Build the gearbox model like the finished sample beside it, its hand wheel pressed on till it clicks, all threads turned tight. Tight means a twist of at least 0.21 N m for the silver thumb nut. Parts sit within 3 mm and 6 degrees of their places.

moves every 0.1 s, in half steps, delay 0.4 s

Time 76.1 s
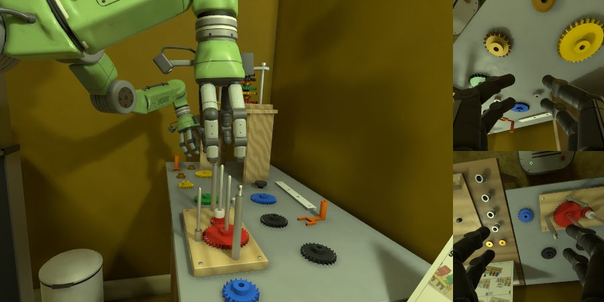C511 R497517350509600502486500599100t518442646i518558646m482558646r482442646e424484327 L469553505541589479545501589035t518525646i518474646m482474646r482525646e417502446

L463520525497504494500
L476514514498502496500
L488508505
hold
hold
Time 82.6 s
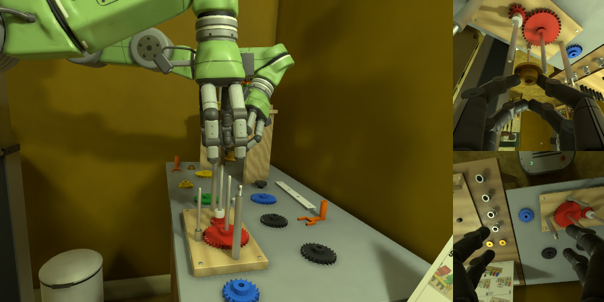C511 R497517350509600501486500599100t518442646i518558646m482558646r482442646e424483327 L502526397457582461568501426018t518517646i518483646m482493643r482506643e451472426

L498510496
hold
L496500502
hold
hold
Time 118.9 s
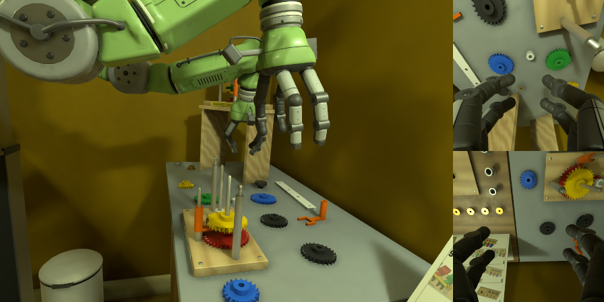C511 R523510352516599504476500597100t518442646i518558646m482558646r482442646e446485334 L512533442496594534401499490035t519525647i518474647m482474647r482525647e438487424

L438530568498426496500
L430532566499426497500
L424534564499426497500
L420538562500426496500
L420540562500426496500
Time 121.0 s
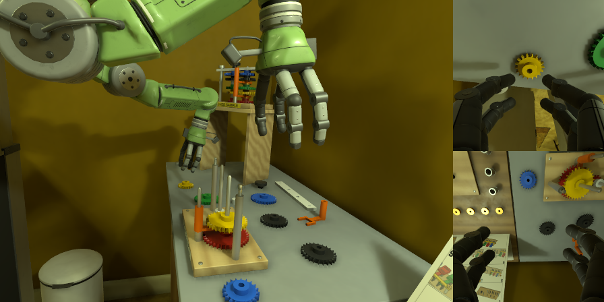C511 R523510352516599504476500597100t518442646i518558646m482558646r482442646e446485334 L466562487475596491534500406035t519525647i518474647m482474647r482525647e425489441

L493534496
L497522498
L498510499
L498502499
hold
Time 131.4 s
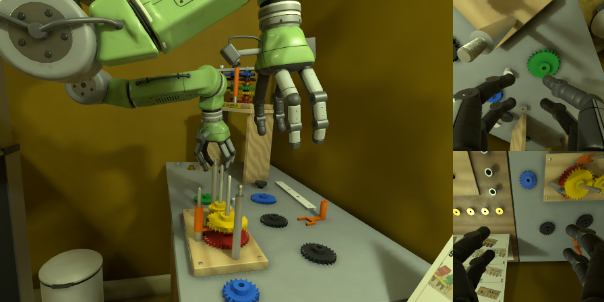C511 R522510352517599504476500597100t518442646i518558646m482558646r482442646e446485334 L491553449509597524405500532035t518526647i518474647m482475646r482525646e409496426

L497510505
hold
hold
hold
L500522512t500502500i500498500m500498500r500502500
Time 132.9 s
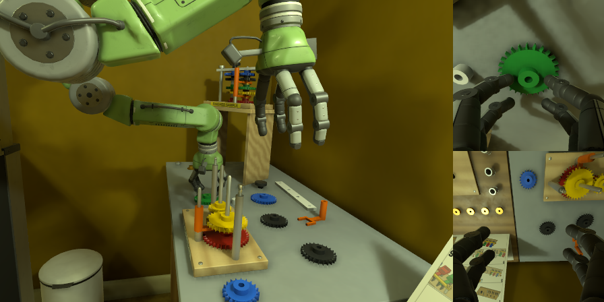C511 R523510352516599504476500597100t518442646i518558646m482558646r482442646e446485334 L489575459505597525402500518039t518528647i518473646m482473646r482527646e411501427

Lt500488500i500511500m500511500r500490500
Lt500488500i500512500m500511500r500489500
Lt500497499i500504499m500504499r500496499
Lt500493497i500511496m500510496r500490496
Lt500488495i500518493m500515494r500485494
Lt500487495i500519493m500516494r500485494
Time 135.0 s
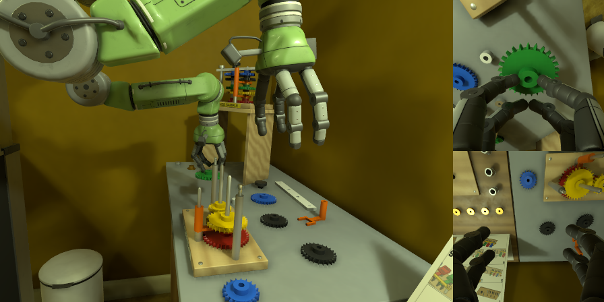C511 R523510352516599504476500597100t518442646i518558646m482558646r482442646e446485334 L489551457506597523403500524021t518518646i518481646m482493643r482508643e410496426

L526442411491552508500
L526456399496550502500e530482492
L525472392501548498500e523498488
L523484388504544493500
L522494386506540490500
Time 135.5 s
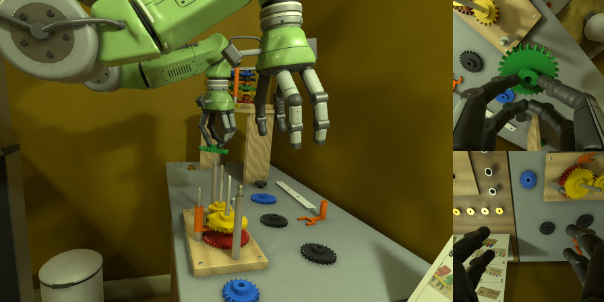C511 R523510352516599504476500597100t518442646i518558646m482558646r482442646e446485334 L496528438504600506423499564021t518518647i518481646m482494642r482506642e419485427

L519500386506538485500
L516508396505534484500
L515512407504532486500
L511516425503526488500
L509518445501518491500
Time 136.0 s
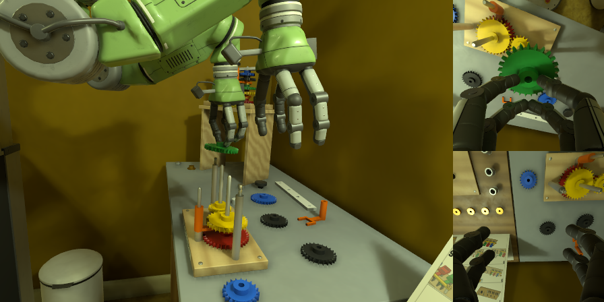C511 R523510352516599504476500597100t518442646i518558646m482558646r482442646e446485334 L502524411512599508452499587021t518518647i518481646m482494642r482506642e423486424

L506520466499512495500
L501518482499506497500
L499510495499502497500t500488495i500517493m500504498r500496498
Lt500493498i499511497m500498501r500502501
Lt500494497i499509497m500496501r500504501
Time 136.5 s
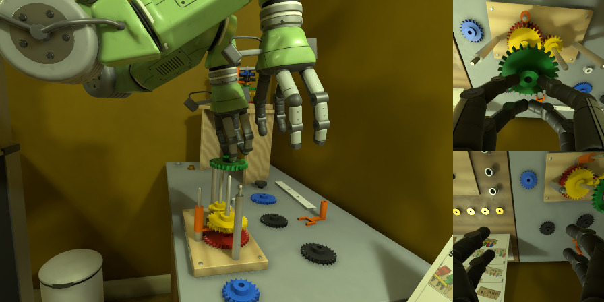C511 R523510352516599504476500597100t518442646i518558646m482558646r482442646e446485334 L506528391524597507473499596021t518518647i518481646m482494642r482506642e425490419

Lt500494498r500503501
L497500501
L499504502i499509497
L499508502
L500508500
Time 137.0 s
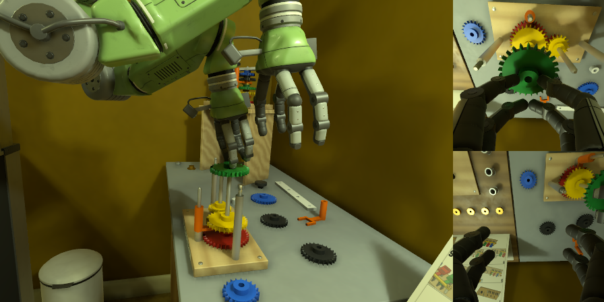C511 R523510352516599504476500597100t518442646i518558646m482558646r482442646e446485334 L506530389525597506475500597022t518518647i518481647m482492643r482509643e425492419

L497508501
L497508501
L497510501
L497508501
L497508501
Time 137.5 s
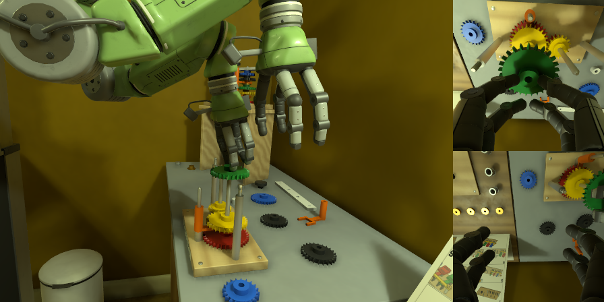C511 R523510352516599504476500597100t518442646i518558646m482558646r482442646e446485334 L507532389525597506475500597022t518519647i518481646m482490643r482509643e425493419

hold
hold
hold
L497522501e496496502
L497546501
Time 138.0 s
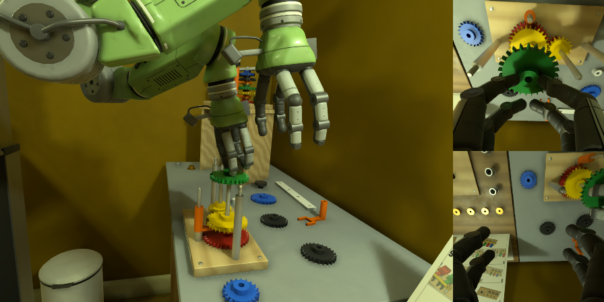C511 R523510352516599504476500597100t518442646i518558646m482558646r482442646e446485334 L507535390525597506475500597022t518519647i518481646m482490643r482509643e424493419

L497562501t500492497i499510497m500501500r500499500
L497568501t500491497i499512496m500503499r500497499
L497562501t500490496i499514495m500505498r500496498
L497550501t500488496i499517494m500506498r500494498
L497534501t500487495i499519493m500507497r500494497
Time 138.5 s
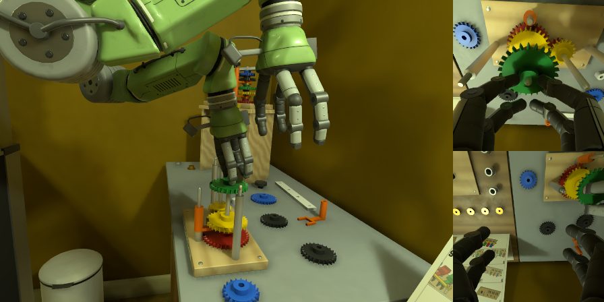C511 R523510352516599504476500597100t518442646i518558646m482558646r482442646e446485334 L507543390525597507475500597022t518518647i518481646m482490643r482509643e423495420

L497522501t500486495i499521492m500507497r500493497
L497510501t500488495i499518493m500504498r500496498
Lt500493497i499511496m500498501r500502501
Lt500494498i499509497m500496502r500504502
Li499509497m500497501
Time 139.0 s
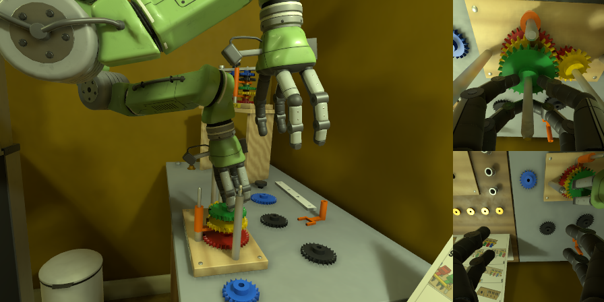C511 R523510352516599504476500597100t518442646i518558646m482558646r482442646e446485334 L507555390525597507475500597021t518518646i518481646m482494642r482506642e422498420

R502496501 Lt500495498i499507498r500501500
R515488502500502500500 Lt500498499i500503499m500501499r500499499
R537482500500506500500 L498498499t500501500i500499500
R561490491499514502500 Lt500501500i500499500m500500499r500500499
R571500476500518504500 L498492499t500502500i500498500m500499500r500502500
R552500447500518504500 L499468502t500502500i500498500m500497501
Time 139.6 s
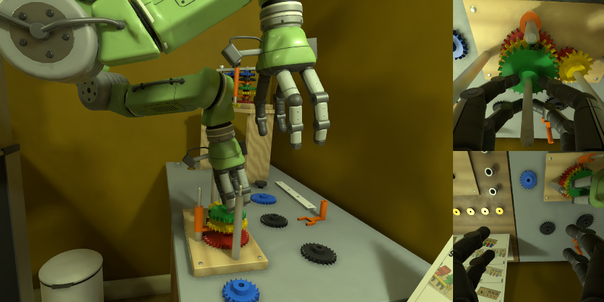C511 R523510352516599504476500597100t518442646i518558646m482558646r482442646e447484334 L507556390525597506475500597022t518518647i518481646m482491644r482510644e422498420

R524494422500516504500 L499442502t500505500i500495500m500491502r500509502
R505492420500512504500 L496416500m500487503r500512503
R497492429498508503500 L495402504502504501500i500497500m500488502r500512503
R494496446498506503500 L500410532501518503500m500491502r500509502
R497500461498506503500 L505430563500532504500
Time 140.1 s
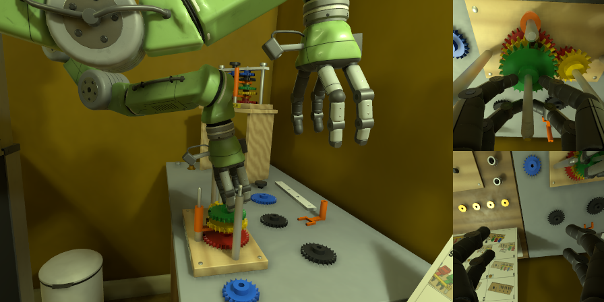C511 R537509347513599502488500599100t518442646i518558646m482558646r482442646e460480335 L507553390525597506475500597027t518521647i518478646m482491643r482510643e422498420

R499500481 L508452586500534504500m500497501r500503501
L510468598499530502500
L509474604499522497500
L507476603501514494500r500501500
R496498500 L507476601502508492500
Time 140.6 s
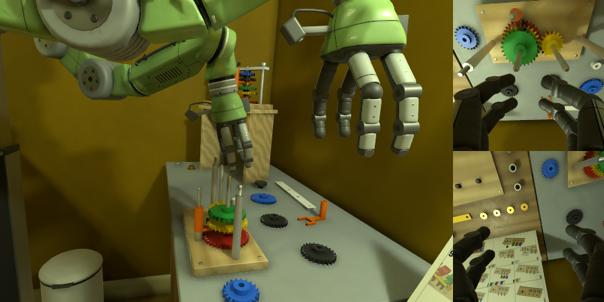C511 R538508329509600501496500600100t518442646i518558646m482558646r482442646e462477330 L507531396525597503487500599035t518525647i518474647m482476646r482523646e422492421

L506478598501504491500
L507480592501502491500
L507484580502500492500
L505486563501500494500
L504490546501500494500
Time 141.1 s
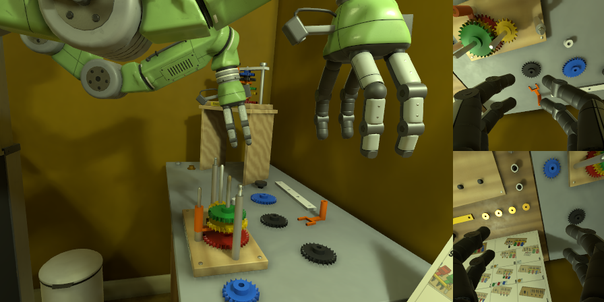C511 R538508329509600500497500600100t518442646i518558646m482558646r482442646e462477330 L510524423527596497506501600035t518525647i518474647m482475647r482525647e421491426

L500494523
hold
hold
hold
hold
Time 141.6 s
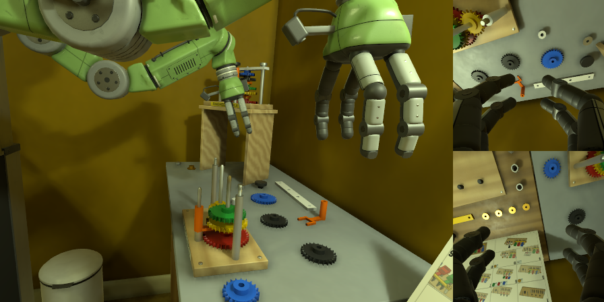C511 R538508329509600500497500600100t518442646i518558646m482558646r482442646e462477330 L512520442534594497508501600035t518525647i518474647m482475647r482526647e422491429

hold
hold
R497498501 L497498501
hold
R497498501
hold
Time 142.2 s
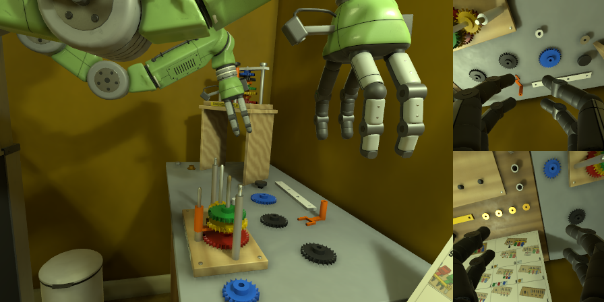C511 R538508328509600500497500600100t518442646i518558646m482558646r482442646e462477330 L512520443534594497508500600035t518525647i518474647m482475647r482526647e422492429

hold
R497502501 L498502499e504508500
R497510501 L498510499e504516500
R498522499e504526500 L497522501e502526501
R498534499e504540500 L497536501e502538501
R497546501e504548500 L497546501e502548501
R497554501e502554501 L498554499e502552501
R498558499e502556501 L498558499e500552500
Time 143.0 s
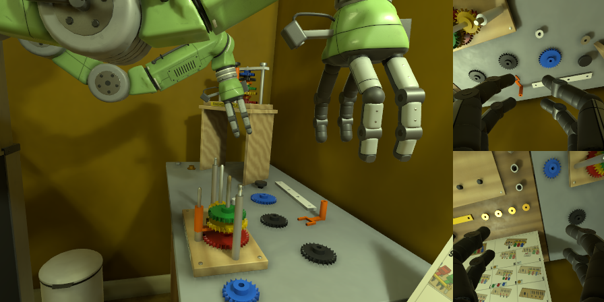C511 R538510329509600500497500600100t518442646i518558646m482558646r482442646e462478330 L512521443534594497508500600035t518525647i518474647m482475647r482526647e422493429

R498554499e503552499 L497554501e500550500
R497546501e503548499 L497546501e502548501
R497542501e503544499 L498542499e502546501
R497542501e503542499 L498542499e502542501
R498540499e503540499 L498540499e502540501
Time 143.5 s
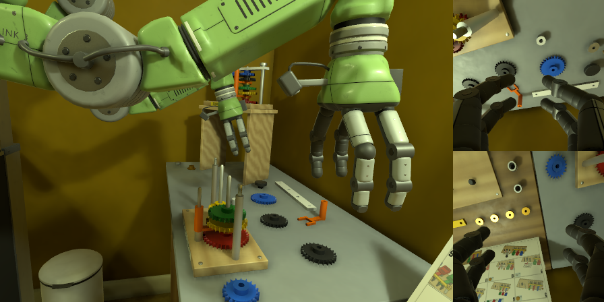C511 R538525329509600500497500600100t518442646i518558646m482558646r482442646e462494330 L512537443534594497508500600035t518525647i518474647m482475647r482526647e421508429

R498538499e503540499 L497538501e502540501
R497538501e503540499 L497538501e502540501
R497538501e502538501 L497538501e502540501
R497540501e503540499 L498540499e502540501
R498538499e503540499 L500538500e504540500
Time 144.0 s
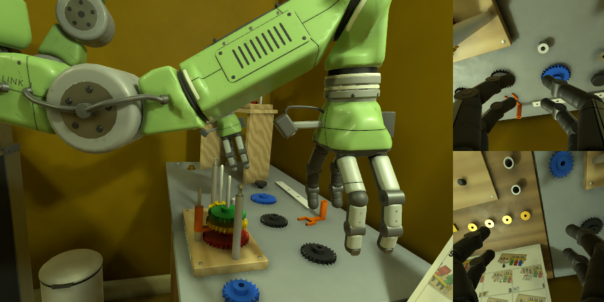C511 R538537328509600500497500600100t518442646i518558646m482558646r482442646e462506330 L512548443534594497508500600035t518525647i518474647m482475647r482526647e421520429

R498530499e504534500 L498532499e504538500
R497518501e504522500 L497518501e504528500
R497508501 L497506501
hold
Re504500500 Le503500499
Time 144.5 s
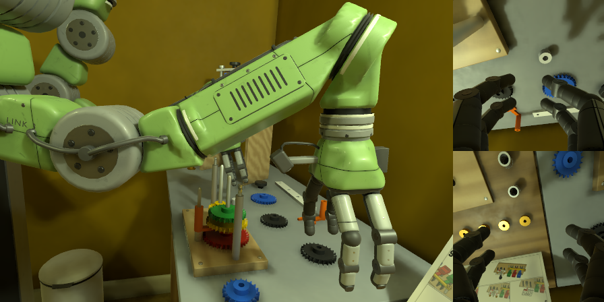C511 R538547329509600500497500600100t518442646i518558646m482558646r482442646e462516330 L512559443534594497508500600035t518525647i518474647m482475647r482526647e422531429

hold
hold
L498474499t500502500i500498500m500497500r500502500
L498444499
L498416499m500498500
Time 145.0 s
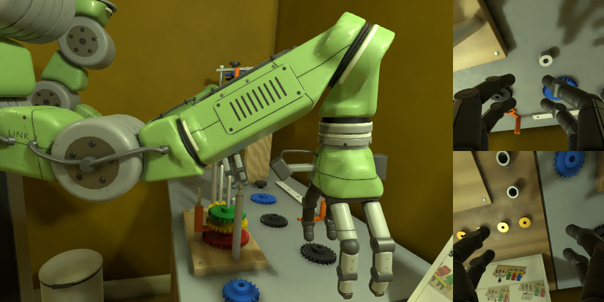C511 R538548329509600500497500600100t518442646i518558646m482558646r482442646e462518330 L512560443534594497508500600035t518525647i518474647m482475647r482526647e422533429

L500400500500502500500
L502394504500506500500e544454512
L512402511499512497500
L535442532500532493500e555474529
L550490550497552489500e555494541
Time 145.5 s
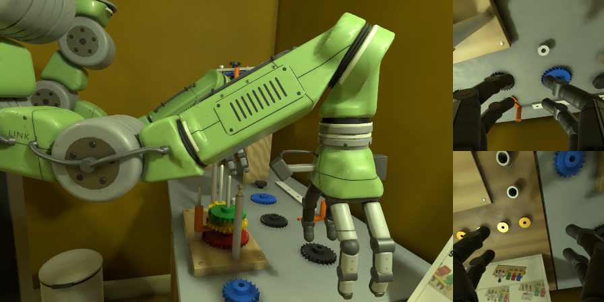C511 R538548329509600500497500600100t518442646i518558646m482558646r482442646e462518330 L512546443535594497508500600038t518527647i518473647m482473647r482527647e425528430

L539528569494552483500
L513548581491540476500
L481556586488524472500
L458554584487512474500
L446552582487502474500
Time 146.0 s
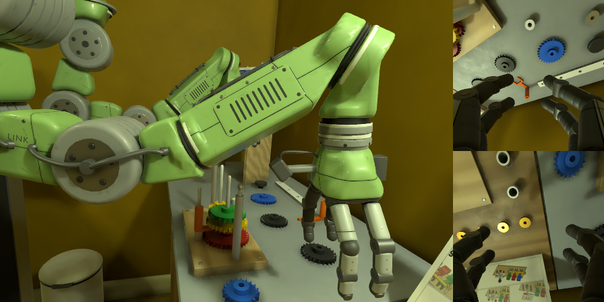C511 R538548328509600500497500600100t518442646i518558646m482558646r482442646e462518330 L520531450537592486535500594039t518527647i518472647m482473647r482527647e437519436

L441552582487496474500
L439550578487492474500
L437548577488490477500
L437548572490490478500
L443546566490492478500
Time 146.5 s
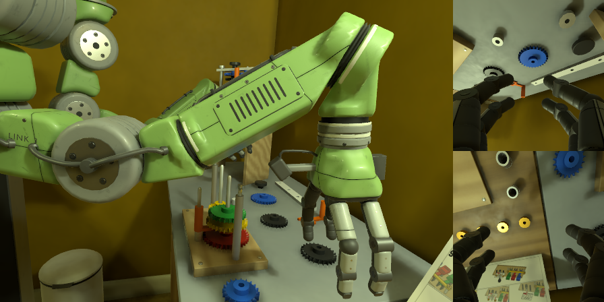C511 R538548329509600500497500600100t518442646i518558646m482558646r482442646e462518330 L513545473554578469549500587039t518527647i518472647m482473647r482527647e431531445

L452540555492494482500
L462534543494494487500
L474526529496496491500
L483520518499498495500
L492510507499498497500
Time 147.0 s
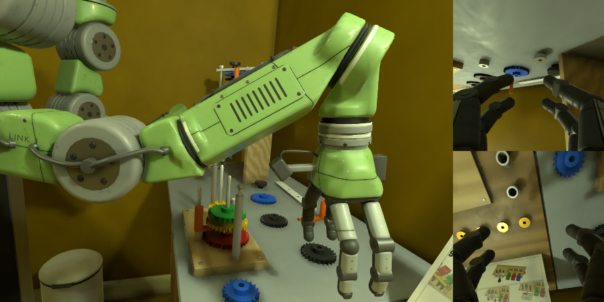C511 R538548329509600500497500600100t518442646i518558646m482558646r482442646e462518330 L497559494573559466543500591039t518527647i518472647m482473647r482527647e419540447

hold
hold
hold
hold
hold
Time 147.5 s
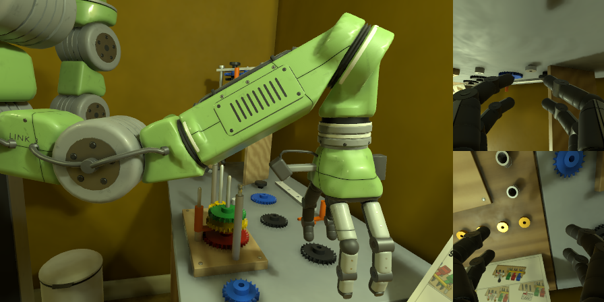C511 R538548329509600500497500600100t518442646i518558646m482558646r482442646e462518330 L493563499577554466540500592039t518527647i518472647m482473647r482527647e418541449

L499498497
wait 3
L514498520500498500500
L532500541500496500500
L542500555500492500500
L547500559500488500500
L548500560502482501500
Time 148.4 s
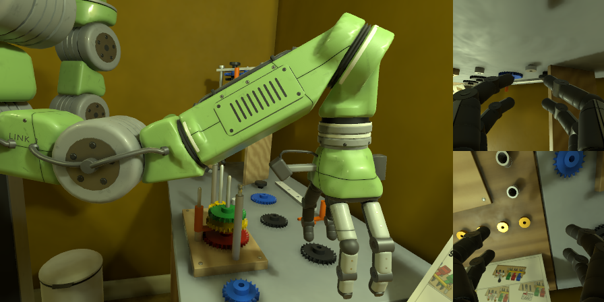C511 R538548329509600500497500600100t518442646i518558646m482558646r482442646e462518330 L493563498577555466540500592039t518527647i518472647m482473647r482527647e418541448

L548500557502474501500
L546500552501464498500
L542498547501454498500
L539498541502450501500
L537500535502450501500
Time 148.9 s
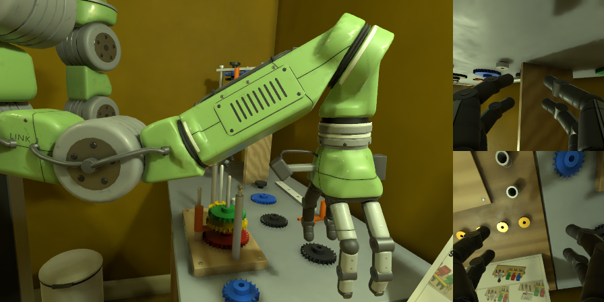C511 R538548329509600500497500600100t518442646i518558646m482558646r482442646e462518330 L506564514580555475530500595039t518527647i518472647m482473647r482528647e425538461

L544498539503454499500
L552498546501456498500
L556498551501464498500
L558500552500472500500
L558498552502480501500
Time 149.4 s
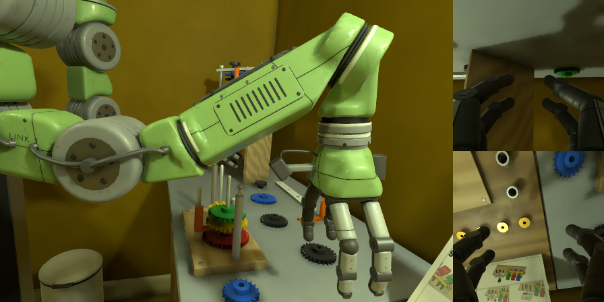C511 R538548329509600500497500600100t518442646i518558646m482558646r482442646e462518330 L517564526583555505494500600039t518527647i518472647m482473647r482528647e427540457

L557498549502484501500
L552496542500488500500
L546496533501490498500
L533496523
L520498514502496501500
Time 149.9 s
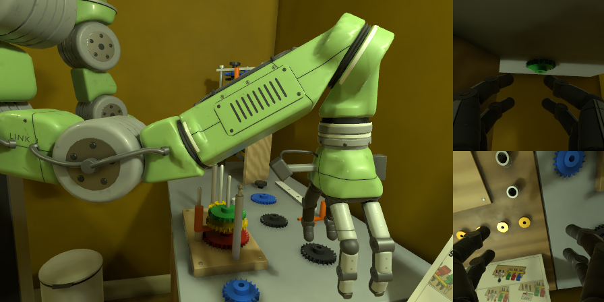C511 R538548329509600500497500600100t518442646i518558646m482558646r482442646e462518330 L533564542578555529465500594039t518527647i518472647m482473647r482528647e439535464

hold
L501498498500498500500
hold
hold
L512502507
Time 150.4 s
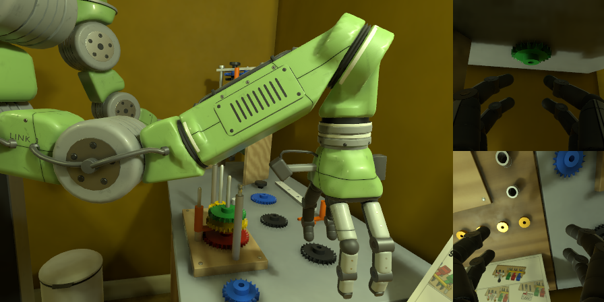C511 R538548329509600500497500600100t518442646i518558646m482558646r482442646e462518330 L543564550577555534460500591039t518527647i518472647m482473647r482528647e445530469

L523506516500498500500
L523516516500496500500
L516528509
L508528502
L501522498
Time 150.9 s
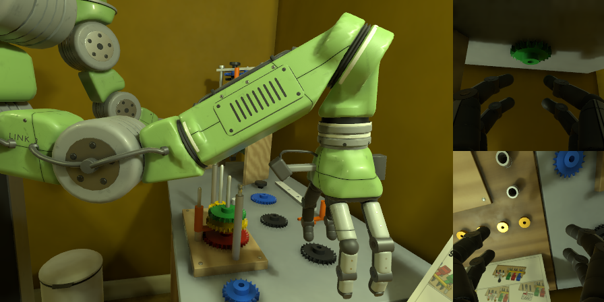C511 R538548329509600500497500600100t518442646i518558646m482558646r482442646e462518330 L544564550576555534459500591039t518527647i518472647m482473647r482528647e446529470

L497518498
L498510499
L498506499
hold
hold
